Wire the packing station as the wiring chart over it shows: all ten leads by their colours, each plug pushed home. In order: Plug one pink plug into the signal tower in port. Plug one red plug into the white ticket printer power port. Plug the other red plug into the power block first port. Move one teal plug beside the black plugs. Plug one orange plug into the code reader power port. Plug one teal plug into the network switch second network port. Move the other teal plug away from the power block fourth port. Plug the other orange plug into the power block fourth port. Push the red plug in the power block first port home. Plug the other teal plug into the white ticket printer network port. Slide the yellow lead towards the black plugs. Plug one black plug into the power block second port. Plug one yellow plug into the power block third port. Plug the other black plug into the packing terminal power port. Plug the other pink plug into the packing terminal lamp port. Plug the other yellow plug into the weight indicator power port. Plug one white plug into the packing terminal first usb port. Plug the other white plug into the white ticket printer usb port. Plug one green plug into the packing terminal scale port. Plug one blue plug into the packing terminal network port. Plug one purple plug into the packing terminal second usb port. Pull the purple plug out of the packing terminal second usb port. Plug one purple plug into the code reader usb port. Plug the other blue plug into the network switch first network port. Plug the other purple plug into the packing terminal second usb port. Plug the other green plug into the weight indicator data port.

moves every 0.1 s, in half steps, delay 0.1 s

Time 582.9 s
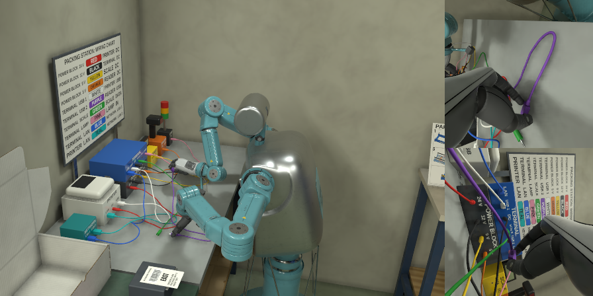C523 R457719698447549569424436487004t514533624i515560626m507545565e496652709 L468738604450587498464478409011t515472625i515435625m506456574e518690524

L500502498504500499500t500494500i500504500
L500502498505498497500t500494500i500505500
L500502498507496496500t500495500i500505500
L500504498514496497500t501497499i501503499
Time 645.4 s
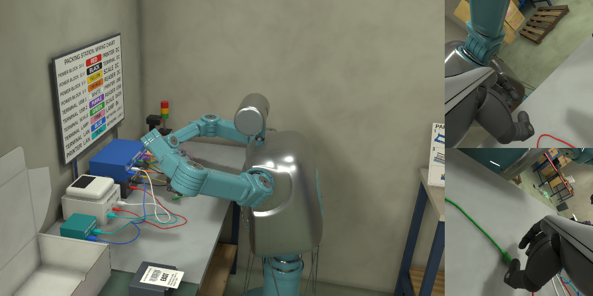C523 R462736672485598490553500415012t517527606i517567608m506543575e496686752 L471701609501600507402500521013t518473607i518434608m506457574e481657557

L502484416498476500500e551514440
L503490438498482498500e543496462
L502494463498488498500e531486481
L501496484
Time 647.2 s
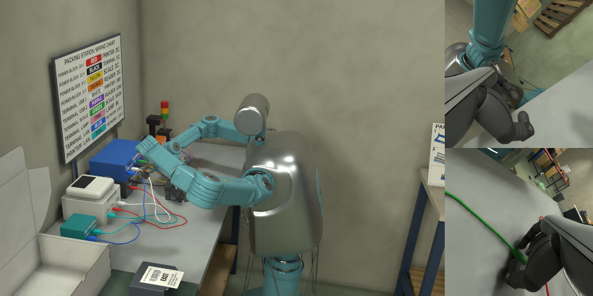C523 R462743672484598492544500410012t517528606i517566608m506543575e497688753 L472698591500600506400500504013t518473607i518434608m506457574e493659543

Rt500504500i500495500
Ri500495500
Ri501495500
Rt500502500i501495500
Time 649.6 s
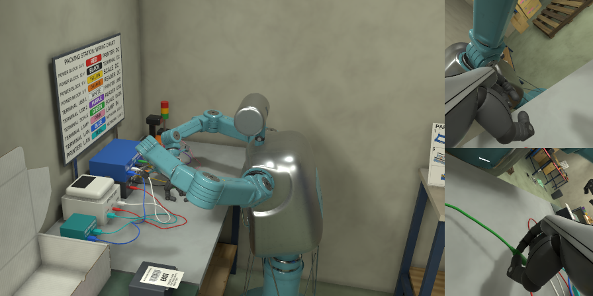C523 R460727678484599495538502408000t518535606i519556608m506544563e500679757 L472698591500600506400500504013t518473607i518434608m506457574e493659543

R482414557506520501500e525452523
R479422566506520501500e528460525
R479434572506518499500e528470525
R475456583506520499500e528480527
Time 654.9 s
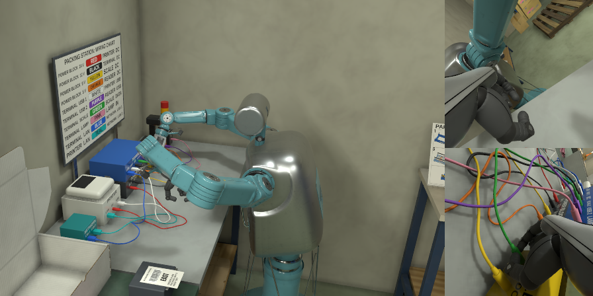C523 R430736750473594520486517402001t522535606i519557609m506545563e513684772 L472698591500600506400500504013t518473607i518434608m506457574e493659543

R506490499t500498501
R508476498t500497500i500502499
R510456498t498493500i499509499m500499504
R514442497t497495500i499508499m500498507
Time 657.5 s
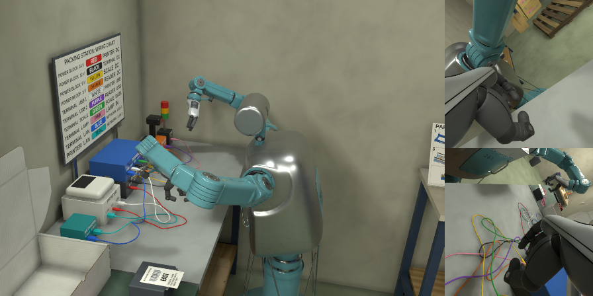C523 R472691749474597499504501400011t518528606i518566608m506543574e542673786 L472698591500600506400500504013t518473607i518434608m506457574e493659543

done
